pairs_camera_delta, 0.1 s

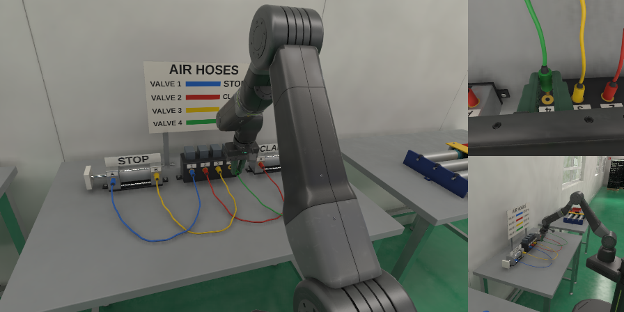R 9 51 961, -16 73 67, -93 11 -35, 15. Base. Camera 1423, 7 -88 -47

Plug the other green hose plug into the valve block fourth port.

position x=-6 y=+6 z=+18 rotation rx=+0.0 ry=+2.0 rz=+1.0 grip=-14 | base forward=+0 left=+0 turn_left=+0.0
